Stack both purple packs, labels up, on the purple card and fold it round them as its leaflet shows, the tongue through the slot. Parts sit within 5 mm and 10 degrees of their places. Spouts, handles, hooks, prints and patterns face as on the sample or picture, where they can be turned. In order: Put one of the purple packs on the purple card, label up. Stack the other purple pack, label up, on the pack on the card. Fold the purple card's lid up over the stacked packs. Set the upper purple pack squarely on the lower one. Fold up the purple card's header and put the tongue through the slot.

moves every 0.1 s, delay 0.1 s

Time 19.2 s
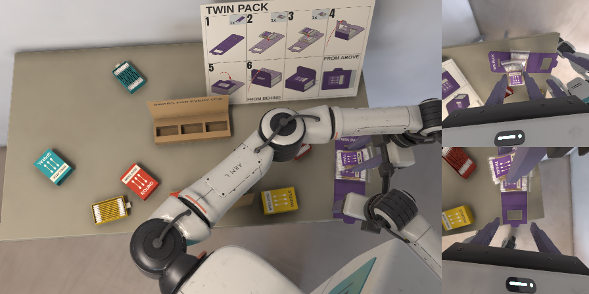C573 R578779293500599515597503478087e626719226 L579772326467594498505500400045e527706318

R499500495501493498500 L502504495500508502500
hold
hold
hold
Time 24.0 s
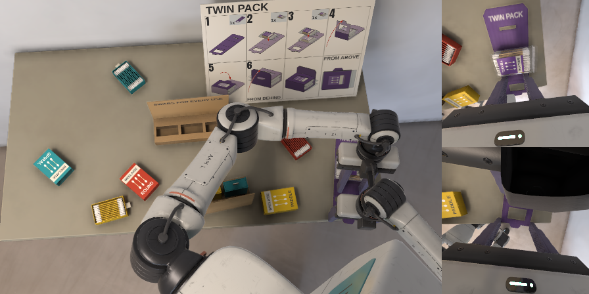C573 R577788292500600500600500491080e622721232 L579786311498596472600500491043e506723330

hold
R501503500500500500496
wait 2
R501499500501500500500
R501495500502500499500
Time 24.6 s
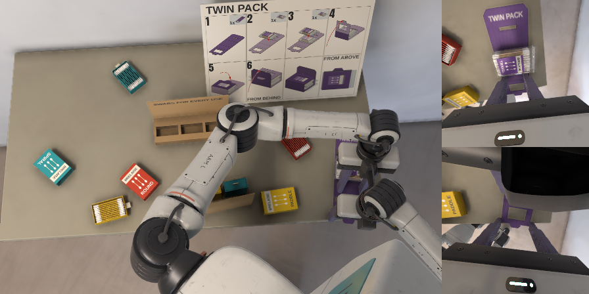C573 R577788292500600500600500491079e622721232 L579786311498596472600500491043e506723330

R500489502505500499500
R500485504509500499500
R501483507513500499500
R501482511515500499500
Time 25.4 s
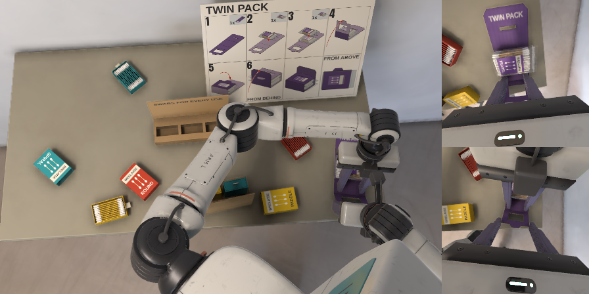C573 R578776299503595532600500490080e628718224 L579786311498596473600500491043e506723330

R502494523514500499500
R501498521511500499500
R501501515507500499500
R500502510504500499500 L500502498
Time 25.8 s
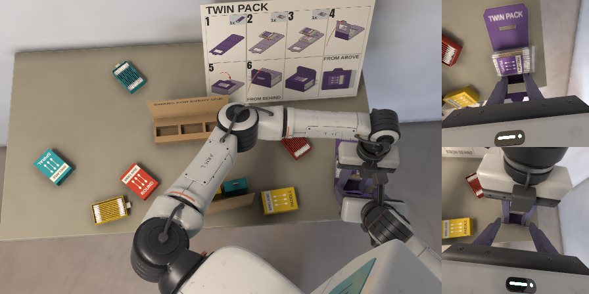C573 R579773308505588547600500490080e628720222 L579786311498596473600500491043e506723330

R500502505502499500500 L500497499
L500491500
R500502501500500500500 L501480503
L501474506500500500507
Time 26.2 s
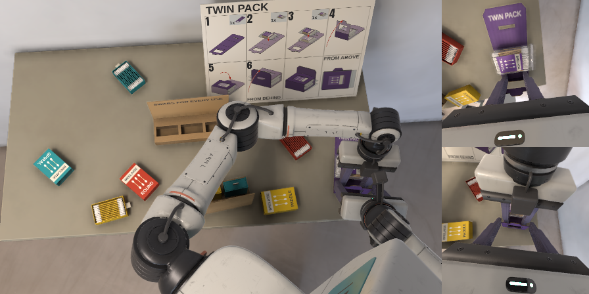C573 R579773310505587550600500491079e628721222 L579784311498596472600500491043e506722330

L502478516502500500500
L502485527504500500540
L503494539506500500540
L504501547508500499537
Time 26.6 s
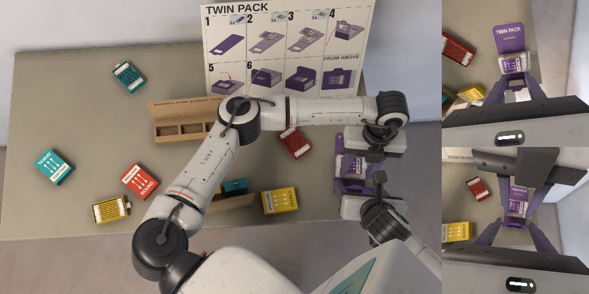C573 R579773310505586550600500491079e628721222 L580775320498597476600500491062e507717332

L505510549510500499500
L505518547512500499500
L504521538511500499500
L503520529510500499500
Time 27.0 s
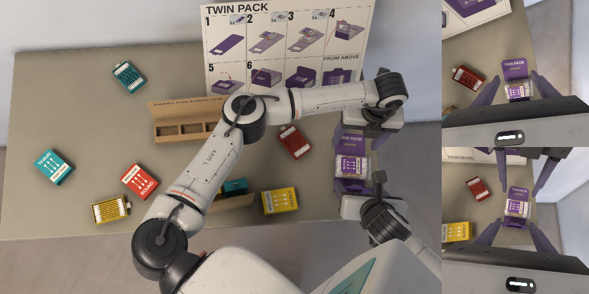C573 R579773310505586550600500491079e628721222 L582780341499600491600500491088e509713331

L502516517507500499500
L501511508504500499500
hold
L500502501
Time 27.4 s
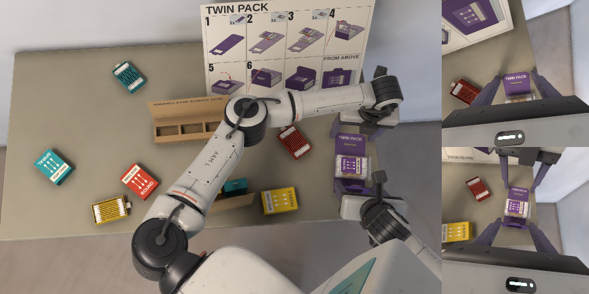C573 R579773310505586550600500491079e628721222 L583786347500600499600500491088e510715331

hold
hold
L500503501500500500496
L500506501
hold
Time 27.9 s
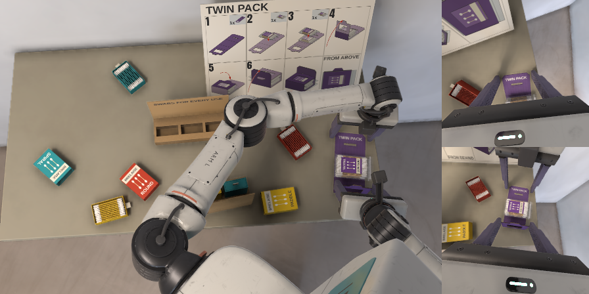C573 R579773310505586550600500491079e628721222 L583787347500600500600500491087e509715331

L500502501500501500496
hold
L500502501500500500496
hold
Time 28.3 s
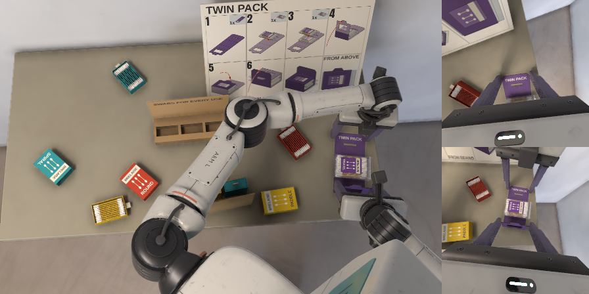C573 R578773310505586550600500491079e628721222 L583788347500600500599500490079e510716330

R501501500
R501498503
R501494507499501500500 L500502501500500500496
R501490512
R502490514501501500500 L500502500
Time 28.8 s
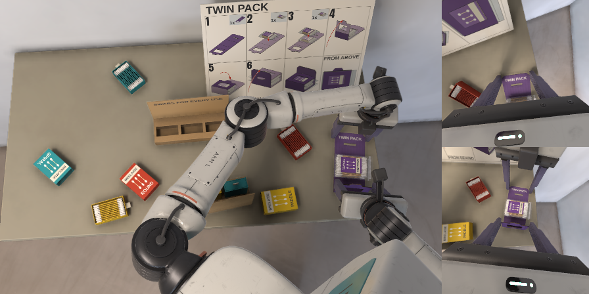C573 R579772311505587549600500491079e627720224 L583788348500600500599500490079e510716330

R502491516
R502493518
R503495520
R503498521
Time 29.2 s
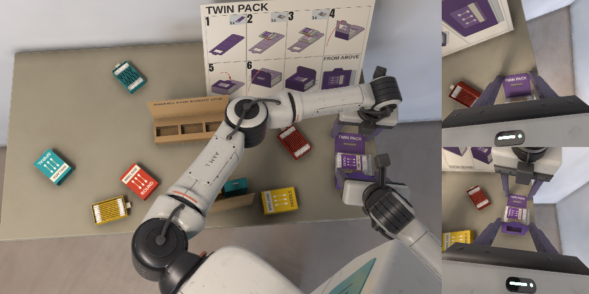C573 R579768317505587549600500490080e625718228 L583788348500600500599500490079e510716330

R503501521
R502503519
R501503511
R500502502
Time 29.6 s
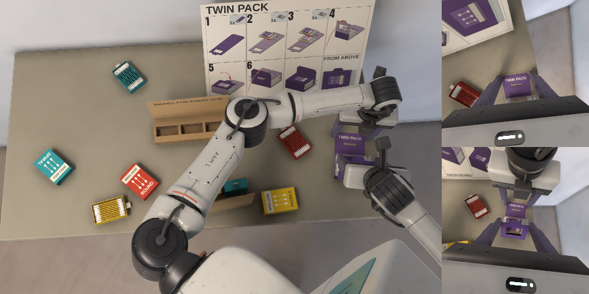C573 R580768326505587549600500490079e622717233 L583788348500600500599500490079e510716330

R500503493
R499504487
R499504486
R499504487500500500510
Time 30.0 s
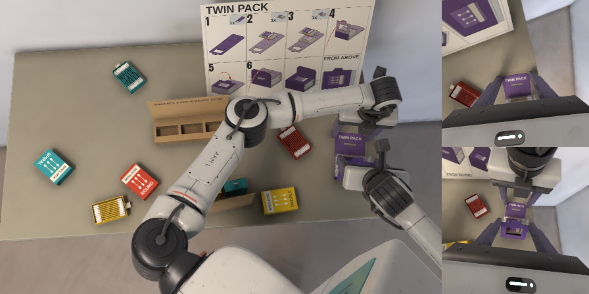C573 R580769324505586550600500490079e623717231 L583788348500600500599500490079e510716330

R499502490499500500509
R499499492
R499495489
R499493483
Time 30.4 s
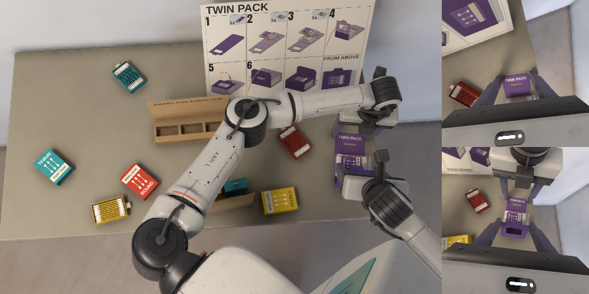C573 R579770319505586550600500490087e625718229 L583788348500600500599500490079e510716330

R498495477
R497499472
R496510463
R496518459e509514473
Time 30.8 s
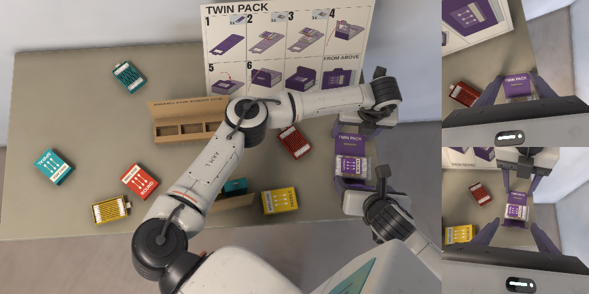C573 R579768310505586550600500490088e628717223 L583788348500600500599500490079e510716330

R497513473
R499505491
hold
R500500501500500500496
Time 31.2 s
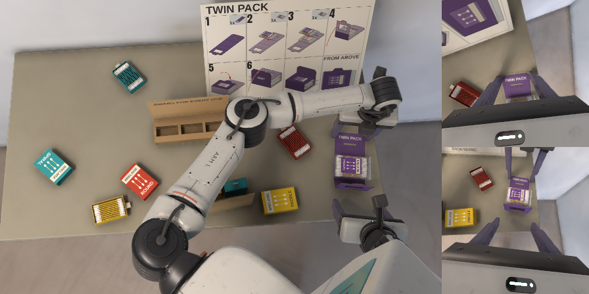C573 R577772298505586550600500490088e631721216 L583788348500600500599500490079e510716330

hold
hold
hold
R500500500500500500496
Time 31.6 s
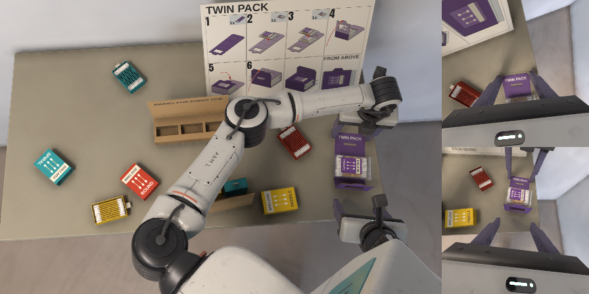C573 R577772298505586550600500490084e631721216 L583788348500600500599500490079e510716330

hold
R500500500500500500496
hold
R500501500500500500496
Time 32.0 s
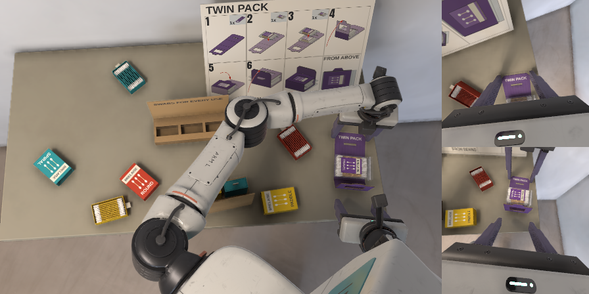C573 R577772298505586550599500490076e631721216 L583788348500600500599500490079e510716330

hold
R500500500499500500496
hold
R500500501500500500500
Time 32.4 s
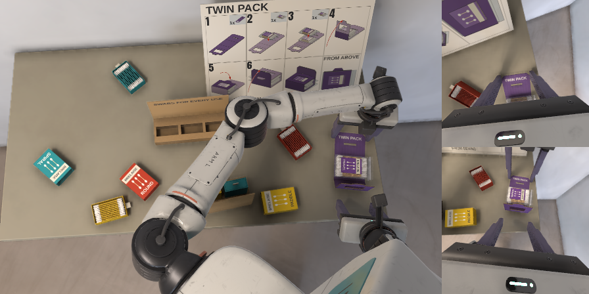C573 R577772298505587549599500490068e631721216 L583788348500600500599500490079e510716330

hold
hold
hold
R501498506500500500494 L500502500500500500504
R502496512
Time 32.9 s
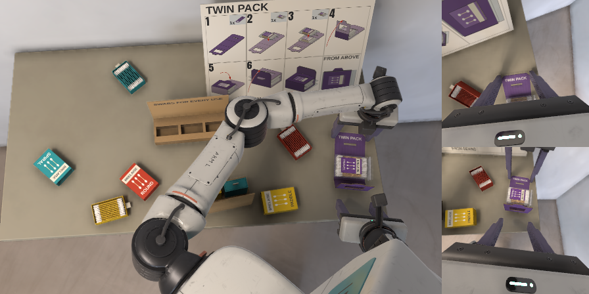C573 R577772298505587550599500490068e631721216 L583788348500600500599500490079e510716330

R502495518
R502494522500500500494
R503495526500500500494
R503497528500500500493
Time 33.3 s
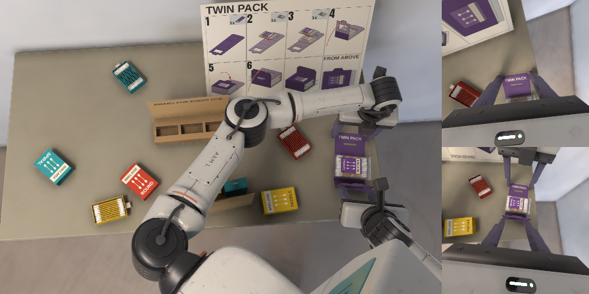C573 R578770308505587549599500490056e628719223 L583788348500600500599500490079e510716330

R503500528
R503504527
R503508524
R502511521
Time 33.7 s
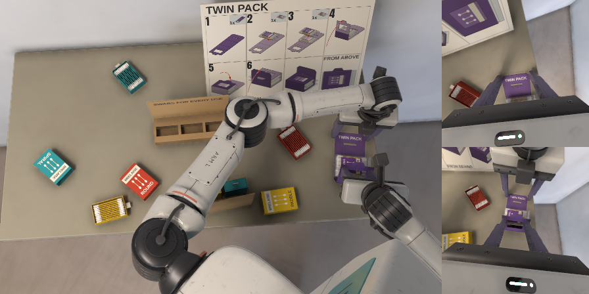C573 R579771319505587549600500490052e625718228 L583788348500600500600500490079e510716330

R502512515
R501511508
R501509503
R500508501
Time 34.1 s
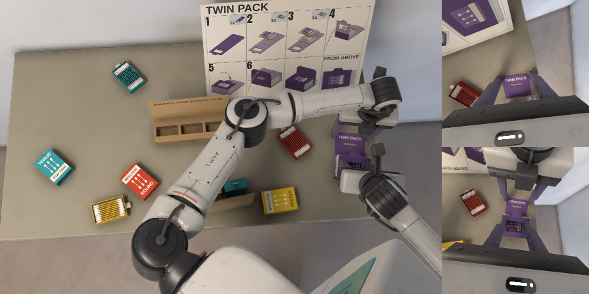C573 R580775324505587549600500490052e622720231 L583788348500600500600500490079e510716330

R500506500
hold
hold
hold
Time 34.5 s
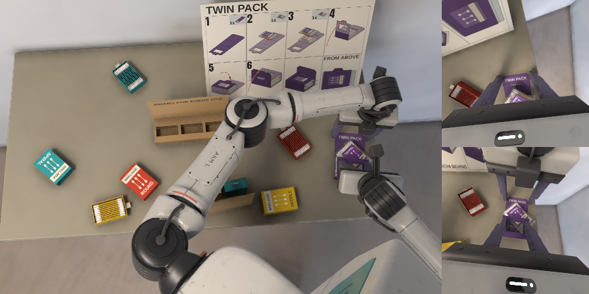C573 R580777324505587550600500490052e622721231 L583788348500600500600500490079e510716330

hold
R500497500
R500493499
R500490495
R499489489 L500502500500500500511
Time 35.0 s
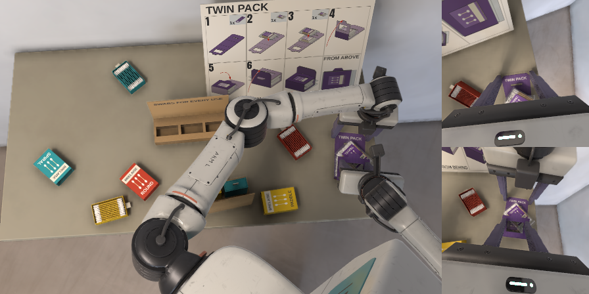C573 R580776324505587550600500490052e622720231 L583788348500600500600500490079e510716330

R498488481
R498488473
R497494467e511503480
R497501464 L499501500
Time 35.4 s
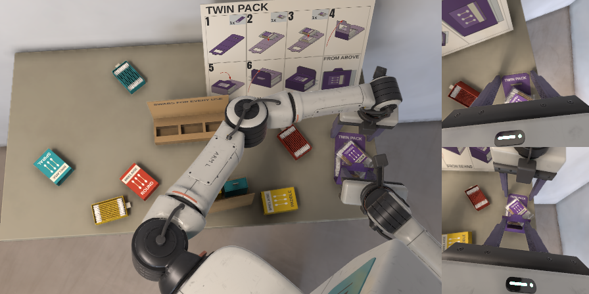C573 R579770316505587550600500490052e626718227 L583788348500600500599500490090e510716330

R496506463
R496508466 L499498500
R497506479 L499486500
L501473500500502499500
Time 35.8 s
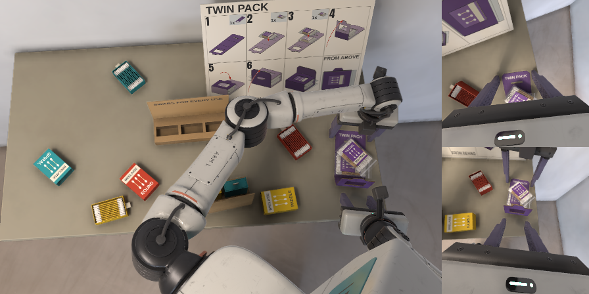C573 R578772300505586550600500490052e630721217 L582787348500600500600500490090e510715330

L501471498501510498500
L500476496501519496496
L500485495501526495500
L500492494502530494493
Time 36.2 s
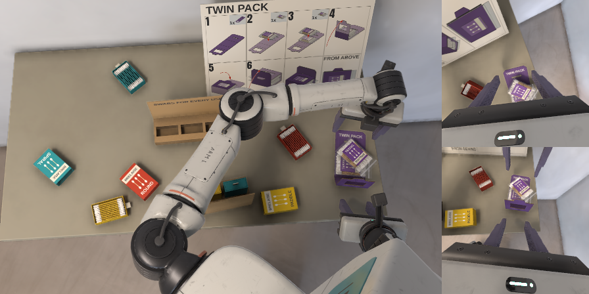C573 R577773298505587550600500490052e631721216 L583775346504600501595496470090e505710334

L500496493502532494500
L501497493502532494500
L501497493502532493500
L500497492502532493495
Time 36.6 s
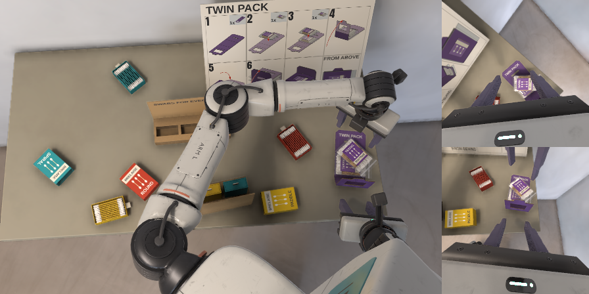C573 R577772298505587550600500490052e631721216 L583773343514599500570490429083e498711337

L499497493502531494500
L500497493502531494497
L500497492502532494500
L499497492502532494500
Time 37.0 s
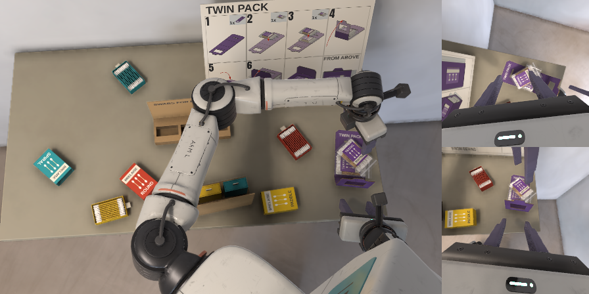C573 R577772299505587550600500490052e631721216 L583772340523597494528488405075e492712339

L499497491502532493500
L499497492502532494495
L499497491502532494500
L499496491502532494500
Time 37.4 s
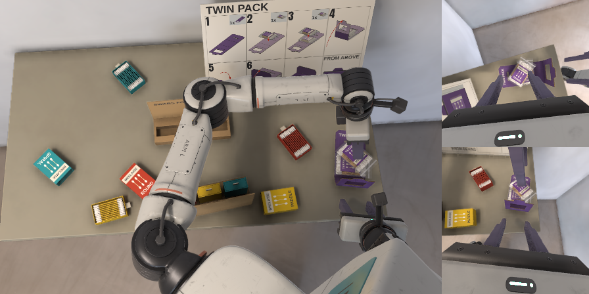C573 R577772299505587550600500490052e631721216 L582771337527595487485491402070e490713339

L498497492502532494500
L498497493502531494496
L498498494501525495500
L499498495501517496500
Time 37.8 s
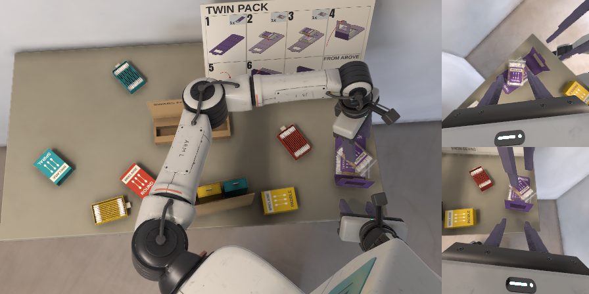C573 R577772299505587549600500490052e631721216 L582769333527594477440497420066e489713339

L499499497501509498500
hold
hold
hold
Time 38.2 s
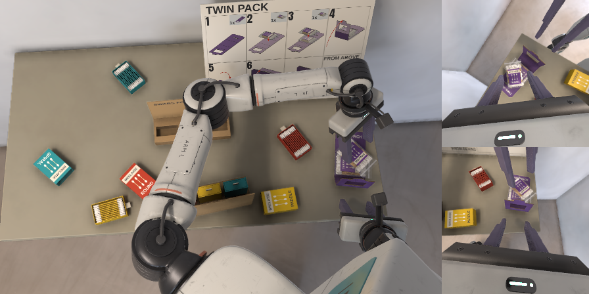C573 R577772299505587549600500490052e631721216 L581769332526593473428500431066e490714339

L501509501500501500500
L502518501500503500497
L502522500500503500500
L503520500500502500500
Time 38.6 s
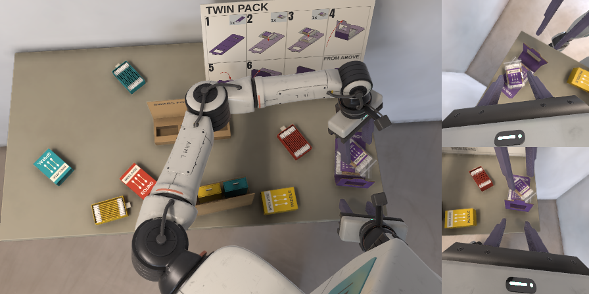C573 R577772299505587549600500490052e631721216 L582774332525593472426500433066e491715338

L502517499500501500497
L501514498
L501508499500500500497
hold
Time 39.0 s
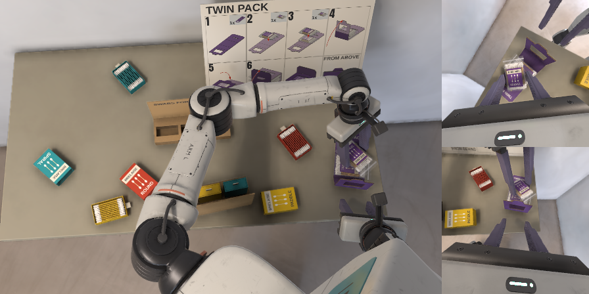C573 R577772299505587549600500490052e631721216 L582781332524593472425500434056e492718337

L500500500500500500497
hold
L500500500500500500497
hold
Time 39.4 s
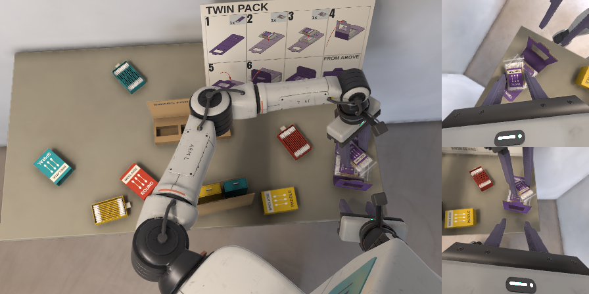C573 R577772299505587550600500490052e631721216 L583781332524593472425500434051e492719337

L500500500500500500497
hold
L500500500500500500497
hold
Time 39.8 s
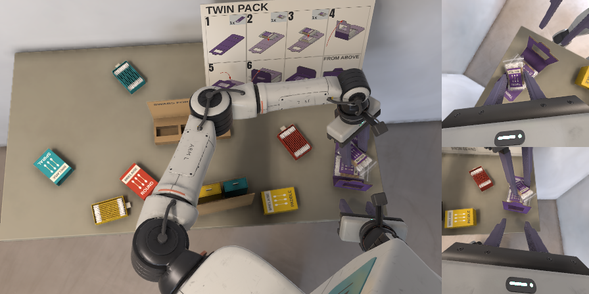C573 R577772299505587549600500490052e631721216 L583781332524593472425500434046e492719337

hold
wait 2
L500499500
L500493499500497500500
L500487498500494500500
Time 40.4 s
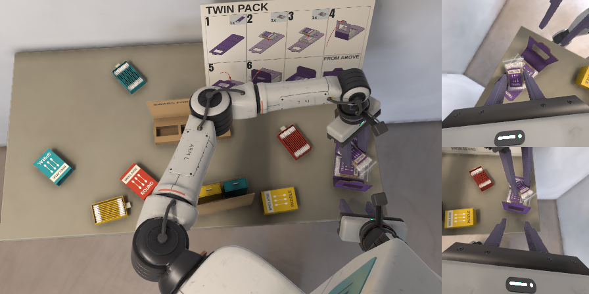C573 R577772299505587549600500490052e631721216 L583780332525593472425499433046e492718337

L499489496500486500500
L498496494500479500500
L497500493500476500497
L497500493500475500496
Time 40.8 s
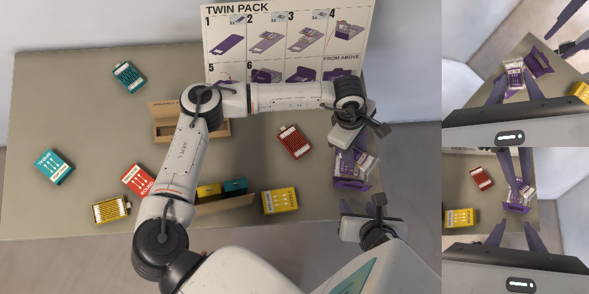C573 R577772299505587550600500490052e631721216 L582777330531593479443500418046e487718338

L497500493499474500509
L497500493499476500500
L498500495500481500500
L499500496500487500497
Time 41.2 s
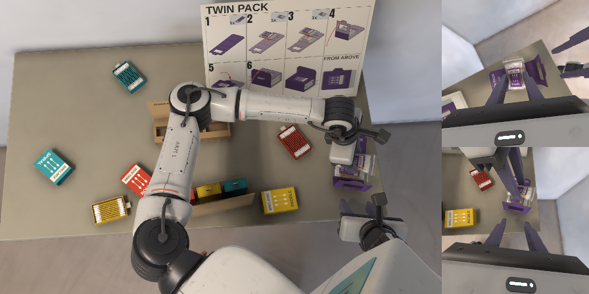C573 R577772299505587549600500490052e631721216 L581777327536593491477500403044e482718339

L499500498500493500500
L499501500500498500497
hold
L500500500499500500497
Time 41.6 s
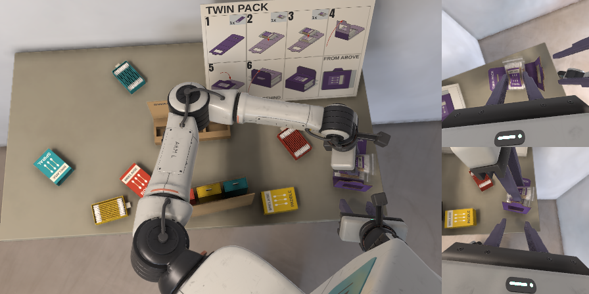C573 R577772298505587549600500490052e631721216 L580777326537593495486500401042e481719339

hold
hold
hold
hold
